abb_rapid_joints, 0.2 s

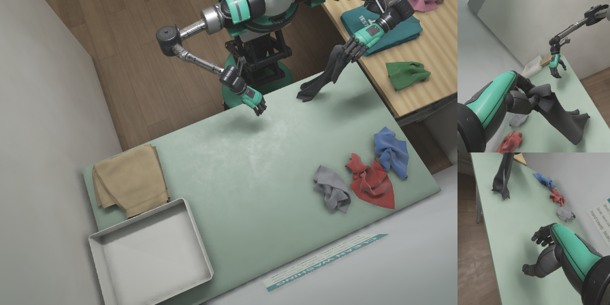R joints 94 90 -67 122 104 -63 -13, 471 -279 102, -1 0 -100, 71 70 0, 60, tips 15 9 124, 21 84 126, 4 84 125, -12 85 122, -27 87 109. L joints 97 47 -44 97 118 -74 -25, 512 78 305, 7 -43 -90, -16 89 -43, 0, tips 17 -48 120, 21 -63 126, 4 -60 125, -12 -54 122, -27 -56 109. Torso joints 135. Base. Camera 944 -578 1206, -27 10 -96, 40 92 -2
T_ROB_R: MoveAbsJ [93.8,89.6,-67.5,121.8,103.8,-62.9,-13.3], vmax, fine, tool0;
T_ROB_R: g_MoveTo 59.9;
T_ROB_R: Set_thumb [15.0,9.2,124.2];
T_ROB_R: Set_index [20.9,84.0,125.6];
T_ROB_R: Set_middle [3.9,84.2,125.3];
T_ROB_R: Set_ring [-12.4,84.8,121.7];
T_ROB_R: Set_little [-27.5,86.7,109.4];
T_ROB_L: MoveAbsJ [96.9,47.0,-43.7,97.4,118.3,-74.1,-25.1], vmax, fine, tool0;
T_ROB_L: g_MoveTo 0.0;
T_ROB_L: Set_thumb [17.4,-48.2,120.1];
T_ROB_L: Set_index [20.9,-62.6,126.0];
T_ROB_L: Set_middle [4.4,-60.3,125.1];
T_ROB_L: Set_ring [-12.3,-54.2,122.0];
T_ROB_L: Set_little [-27.2,-56.3,109.5];
Set_torso [135.0];
Set_base [0.0,0.0,0.0];

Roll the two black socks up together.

T_ROB_R: g_MoveTo 60.0;
T_ROB_R: Set_thumb [15.0,9.3,124.2];
T_ROB_R: Set_index [20.9,83.9,125.5];
T_ROB_R: Set_middle [3.9,84.6,125.3];
T_ROB_R: Set_ring [-12.4,84.4,121.7];
T_ROB_R: Set_little [-27.1,86.1,109.1];
T_ROB_L: MoveAbsJ [99.6,43.2,-43.2,95.6,117.9,-73.0,-22.5], vmax, fine, tool0;
T_ROB_L: Set_thumb [18.9,-68.3,108.5];
T_ROB_L: Set_index [20.1,-41.1,117.4];
T_ROB_L: Set_middle [4.5,-52.0,121.6];
T_ROB_L: Set_ring [-12.4,-54.5,122.0];
T_ROB_L: Set_little [-27.1,-56.2,109.5];
